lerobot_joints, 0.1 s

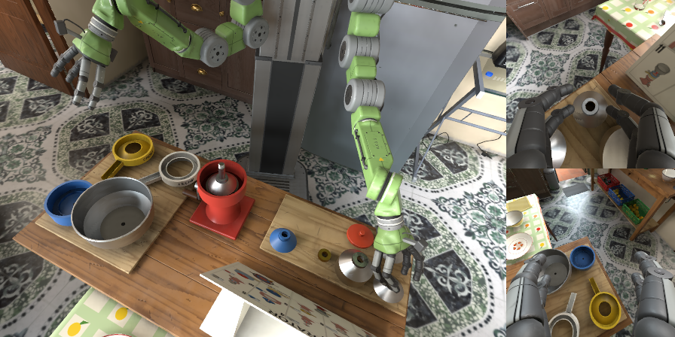R joints 44 -19 92 64 36 -111 126, 463 -568 360, 51 -49 -71, -70 -72 0, 126, tips 18 -74 147, 18 74 147, -18 74 147, -18 -74 147. L joints 2 20 41 28 -6 -61 142, 755 302 82, 58 33 -74, 50 -87 0, 51, tips 18 33 147, 18 -33 147, -18 -33 147, -18 33 147. Torso joints 732. Base. Camera 1051 -93 807, -65 -1 -76, -8 100 5
{"right_j1.pos": 44.4, "right_j2.pos": -19.4, "right_j3.pos": 91.9, "right_j4.pos": 63.7, "right_j5.pos": 36.5, "right_j6.pos": -111.0, "right_j7.pos": 126.0, "right_grip.pos": 100, "right_thumb_x.pos": 18.4, "right_thumb_y.pos": -73.9, "right_thumb_z.pos": 146.7, "right_index_x.pos": 18.4, "right_index_y.pos": 73.7, "right_index_z.pos": 146.7, "right_middle_x.pos": -18.4, "right_middle_y.pos": 73.8, "right_middle_z.pos": 146.7, "right_ring_x.pos": -18.4, "right_ring_y.pos": -73.7, "right_ring_z.pos": 146.7, "left_j1.pos": 2.3, "left_j2.pos": 20.3, "left_j3.pos": 40.8, "left_j4.pos": 27.9, "left_j5.pos": -6.4, "left_j6.pos": -61.3, "left_j7.pos": 142.0, "left_grip.pos": 40, "left_thumb_x.pos": 18.4, "left_thumb_y.pos": 33.3, "left_thumb_z.pos": 146.6, "left_index_x.pos": 18.4, "left_index_y.pos": -33.5, "left_index_z.pos": 146.6, "left_middle_x.pos": -18.4, "left_middle_y.pos": -33.4, "left_middle_z.pos": 146.7, "left_ring_x.pos": -18.4, "left_ring_y.pos": 33.1, "left_ring_z.pos": 146.8, "t1.pos": 732.2, "forward.pos": 0.0, "left.pos": 0.0, "turn_left.pos": 0.0}

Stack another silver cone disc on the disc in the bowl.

{"right_j1.pos": 44.4, "right_j2.pos": -19.4, "right_j3.pos": 91.9, "right_j4.pos": 63.7, "right_j5.pos": 36.5, "right_j6.pos": -111.0, "right_j7.pos": 126.0, "right_grip.pos": 100, "right_thumb_x.pos": 18.4, "right_thumb_y.pos": -73.8, "right_thumb_z.pos": 146.7, "right_index_x.pos": 18.4, "right_index_y.pos": 73.6, "right_index_z.pos": 146.7, "right_middle_x.pos": -18.4, "right_middle_y.pos": 73.6, "right_middle_z.pos": 146.7, "right_ring_x.pos": -18.4, "right_ring_y.pos": -73.6, "right_ring_z.pos": 146.7, "left_j1.pos": 2.7, "left_j2.pos": 24.4, "left_j3.pos": 35.0, "left_j4.pos": 25.4, "left_j5.pos": -9.0, "left_j6.pos": -56.5, "left_j7.pos": 142.3, "left_grip.pos": 40, "left_thumb_x.pos": 18.4, "left_thumb_y.pos": 33.3, "left_thumb_z.pos": 146.5, "left_index_x.pos": 18.4, "left_index_y.pos": -34.0, "left_index_z.pos": 146.6, "left_middle_x.pos": -18.4, "left_middle_y.pos": -33.7, "left_middle_z.pos": 147.4, "left_ring_x.pos": -18.4, "left_ring_y.pos": 33.8, "left_ring_z.pos": 147.1, "t1.pos": 732.2, "forward.pos": 0.0, "left.pos": -0.1, "turn_left.pos": 0.0}
